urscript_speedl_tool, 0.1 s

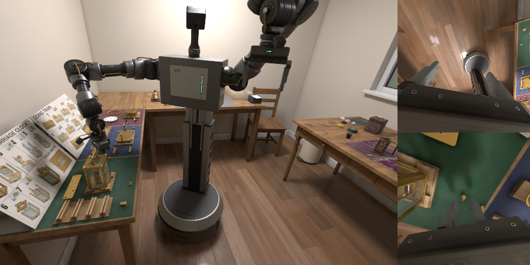R -478 597 814, 0 100 0, -74 0 67, 30. L 222 133 629, 0 100 0, -95 0 31, 110. Base. Camera 647, 2 46 89, 100 -5 0

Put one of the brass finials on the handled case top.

speedl(in_tool([0.005, -0.001, 0.036, 0.00, 0.00, 0.00]), a=5) # right
rq_move(185) # right
speedl(in_tool([0.000, 0.000, 0.000, 0.00, 0.00, 0.00]), a=5) # left
rq_move(0) # left
set_base([0.000, 0.000, 0.00])
